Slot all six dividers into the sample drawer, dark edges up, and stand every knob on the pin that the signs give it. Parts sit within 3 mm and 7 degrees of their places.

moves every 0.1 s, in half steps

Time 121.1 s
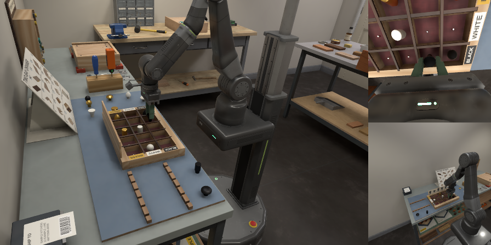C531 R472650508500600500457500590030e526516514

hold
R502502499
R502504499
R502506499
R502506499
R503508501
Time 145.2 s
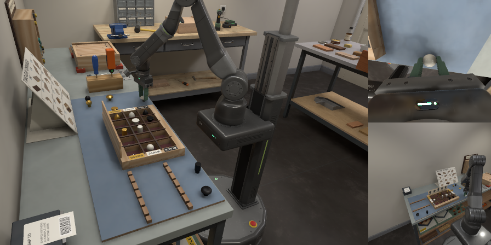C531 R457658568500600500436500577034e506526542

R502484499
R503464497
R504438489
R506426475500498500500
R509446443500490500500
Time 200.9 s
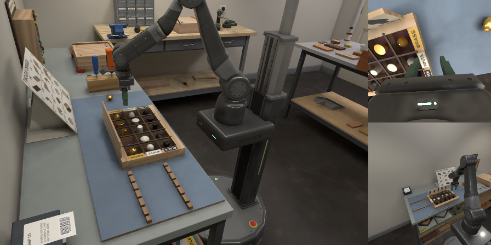C531 R441646530501600500473501596052e508524523

R440502580501506502500
R442502579501506502500
R442500579501506502500
R440500580501506502500
R443500577501506502500
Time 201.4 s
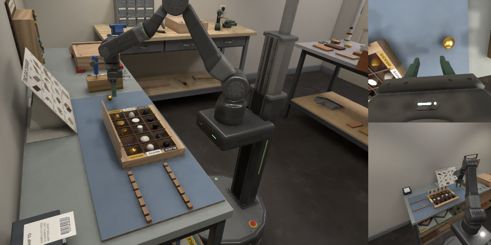C531 R422647555500600499480501598052e496533534

R448500570500506500500
R460500556
R475500536503502501500
R488498517
hold
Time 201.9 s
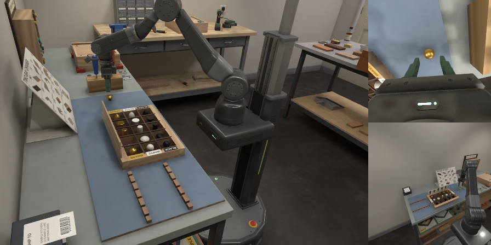C531 R413647566500600500482500598052e488540540

hold
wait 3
R503498497
R505498496
hold
hold
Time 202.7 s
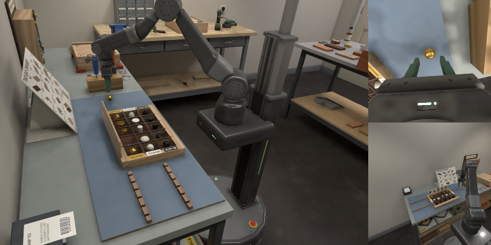C531 R413647565500600500482500598052e489540540

hold
R503510501
R503524501
R502538499
R504544498
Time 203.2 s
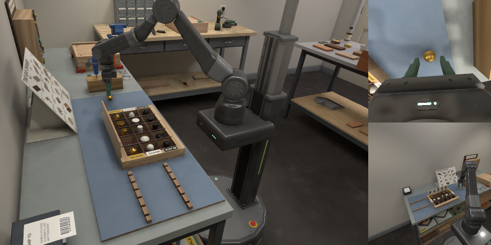C531 R413652566500600500482500598052e486542541

R502538499
R502526499
R502512499
hold
hold
R504498498500500500460
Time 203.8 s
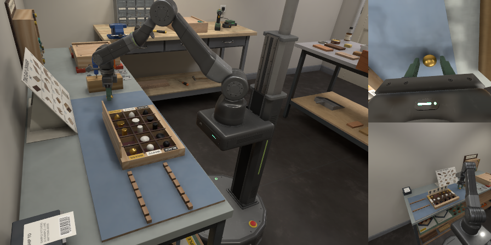C531 R413659566500600500482500598052e484545541

R504498498500500500460
R502498499500500500460
R502498499500500500460
R502498499500500500490
R502498499500500500490
R502498499500500500490
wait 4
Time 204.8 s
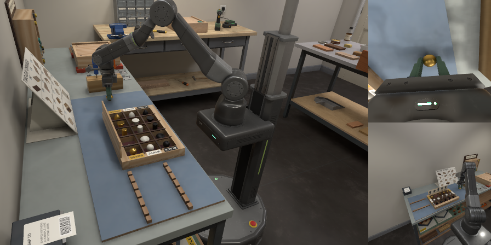C531 R413659566501600500482500598035e484545541

R502482499
R504462498
R507438490499502503500
R513426476500504500500
R524444447500508500500
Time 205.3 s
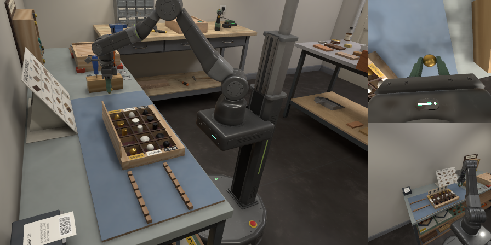C531 R415645562500600500485500599035e489539539

R535474418500512500500
R540492405500514500500
R542496404500514500500
R542498404499514498500
R542498404499514498500
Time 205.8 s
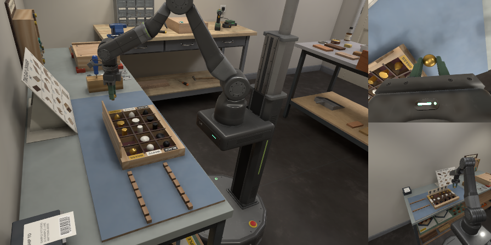C531 R426644536500600500498500600035e499531527

R542498404498514501500
R543496406498514501500
R543496406500514500500
R542498404500514500500
R540498405500514500500
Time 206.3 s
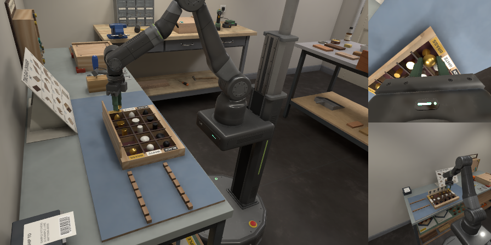C531 R437644509500600500512500599035e507526515

R540498405499514498500
R542498404497514499500
R543498406498514501500
R541498407500514500500
R541498407499514498500
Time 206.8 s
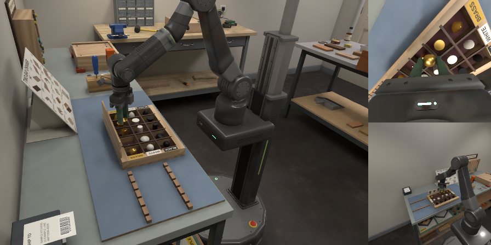C531 R448644483500600500525500597035e515524503

R541500407497512499500
R538504410498512501500
R530522431500510500500
R518538459500506500500
R508538483
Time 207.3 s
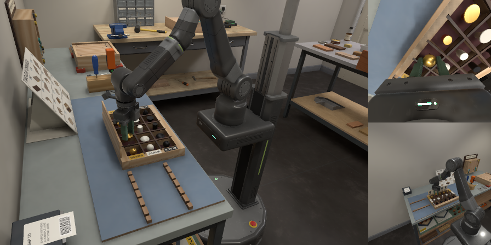C531 R456650464500600500534500594035e517527493

R505528498
R503514503
hold
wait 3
R499498503
R500498504
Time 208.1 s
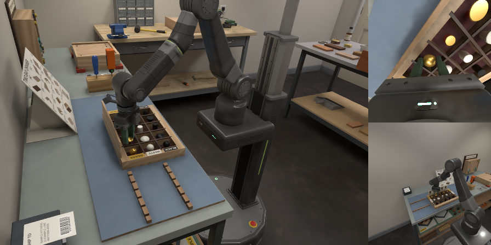C531 R456653464500600500534500594035e515528491

R500498504500502500500
R501498502
hold
hold
R503500501
R503504501
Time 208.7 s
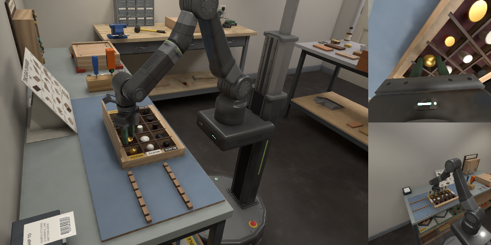C531 R456653464500600500534500594035e515528491

R503506501
R503506501
R501506502
R501508502
R501508502
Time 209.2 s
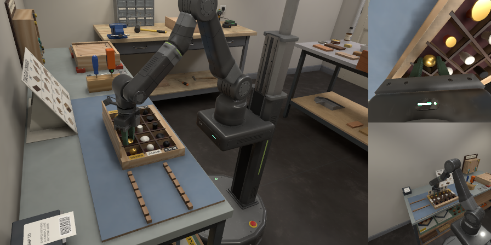C531 R456655464500600500534500594035e514529490

R503506501
R503504501
hold
R501500502
hold
R501500502500500500510
R503500501500500500505
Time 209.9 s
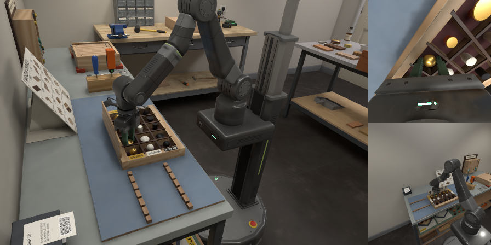C531 R456657464500600499534501594035e514530490

hold
hold
R501498502
R501484502500498500500
R501462502499494498500
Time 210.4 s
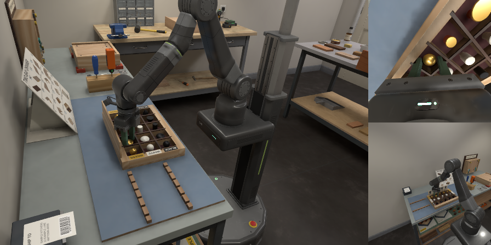C531 R456654464500600499533500594040e514529491

R503436503501486497500
R502416504503478497500
R502406508502472495500
R501406511502468495540
R500416515502466495540
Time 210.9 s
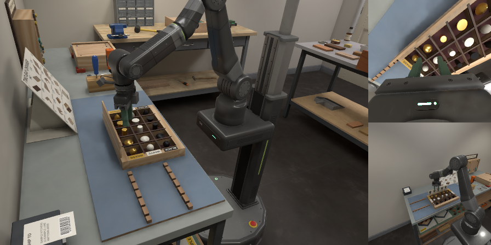C531 R456631466504600502509498600040e523522498

R500424520501466493540
R499434522501468493540
R498444525499468494540
R498454529499468494530
R498464534499468494500
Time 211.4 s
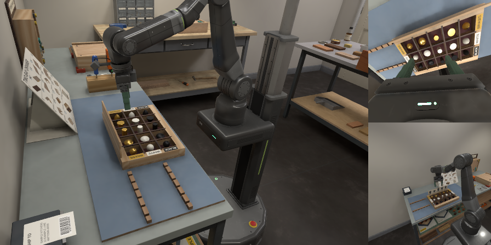C531 R455615473509599504478498597080e527518504

R498474534499468494500
R498484534499472494500
R498492529500480496500
R500496520501486497500
R502498510
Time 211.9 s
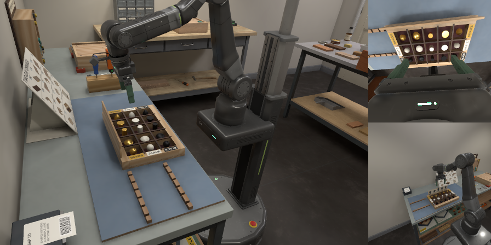C531 R455612480513599506458500591110e527517507

hold
hold
hold
hold
hold
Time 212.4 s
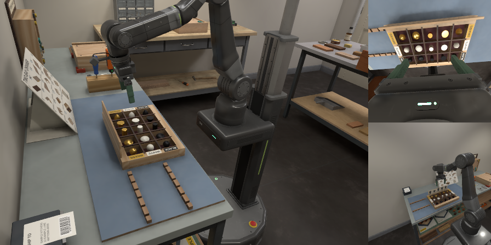C531 R455612480513599506458500591110e527517507

R503500501
hold
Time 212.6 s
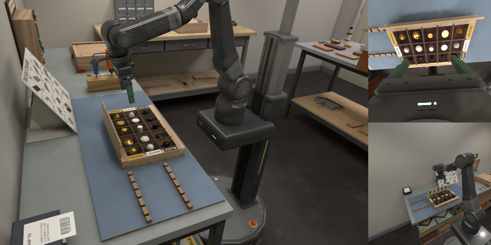C531 R455612480513599506458500591110e527517507

hold
hold
hold
hold
hold
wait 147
done
